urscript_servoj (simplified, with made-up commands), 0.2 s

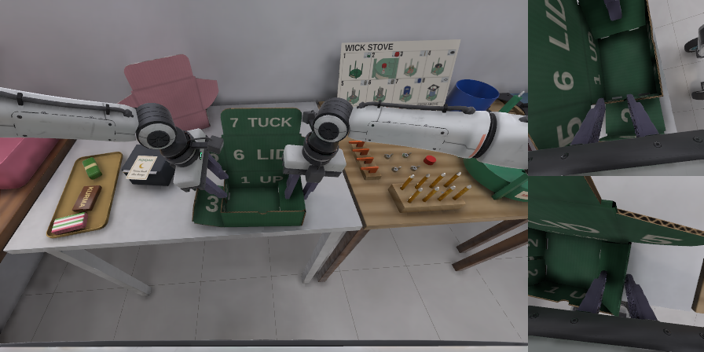R joints 81 30 -97 94 81 -71 63, 481 -89 68, 6 13 -99, 3 -99 -13, 36. L joints 99 37 -122 102 88 -43 -25, 499 113 84, 21 -28 -94, -98 -2 -21, 44. Torso joints 387. Base. Head 0 52. Camera 145 0 569, 62 0 -78, 0 -100 0
right: servoj([1.4071, 0.5321, -1.6899, 1.6379, 1.4183, -1.2325, 1.1065])
right: rq_move(182)
left: servoj([1.7324, 0.6455, -2.1261, 1.7848, 1.5285, -0.7496, -0.4426])
left: rq_move(168)
set_torso([0.387])
set_base([0.000, 0.000, 0.0000])
set_head([-0.0016, 0.9003])

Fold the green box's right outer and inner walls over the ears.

right: servoj([1.4111, 0.4486, -1.7275, 1.5781, 1.3851, -1.3011, 1.1472])
right: rq_move(214)
left: servoj([1.7211, 0.6390, -2.1305, 1.7743, 1.5330, -0.7494, -0.4499])
left: rq_move(167)
set_base([0.000, 0.000, -0.0001])
